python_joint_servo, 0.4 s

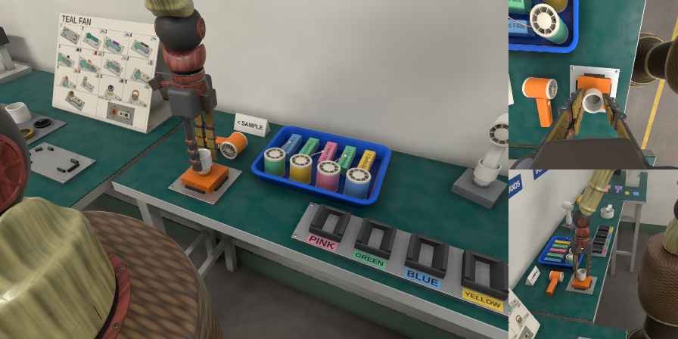R joints -14 11 40 106 0 23 98, 469 109 74, 1 0 -100, -100 -10 -1, 39. Torso joints 257. Camera -23 -286 515, 69 37 -62, 44 -89 -4
arm.servo_j([-0.242, 0.192, 0.696, 1.844, 0.007, 0.396, 1.710])
arm.gripper.move(0.039)
torso.move(0.257)

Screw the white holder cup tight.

arm.servo_j([-0.244, 0.194, 0.696, 1.841, 0.000, 0.399, 1.726])
arm.gripper.move(0.079)
